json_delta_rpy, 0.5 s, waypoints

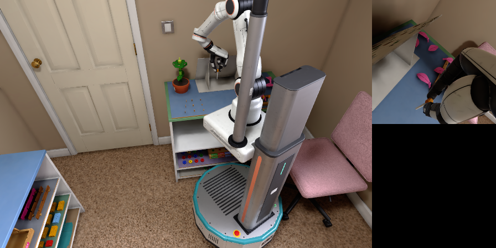R 519 -179 995, -1 -1 -100, -30 -95 1, 0, tips 21 51 177, 23 79 179, 9 64 91, -15 60 81, -31 59 74. Base. Camera -574 730 1766, 64 -37 -67, -53 -85 -4

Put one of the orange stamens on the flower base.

{"arm": {"position": {"x": 162.7, "y": 94.5, "z": 70.6}, "rotation": {"roll": 0.2, "pitch": -0.5, "yaw": 35.1}, "thumb": {"thumb_x": 0.8, "thumb_y": 8.5, "thumb_z": -2.7}, "index": {"index_x": 0.5, "index_y": -8.4, "index_z": -2.5}, "middle": {"middle_x": 0.0, "middle_y": -0.4, "middle_z": 0.5}, "ring": {"ring_x": -0.3, "ring_y": 0.4, "ring_z": -0.2}, "little": {"little_x": 0.5, "little_y": -0.1, "little_z": -0.1}}, "base": {"forward": 0.2, "left": 0.0, "turn_left": 0.0}}
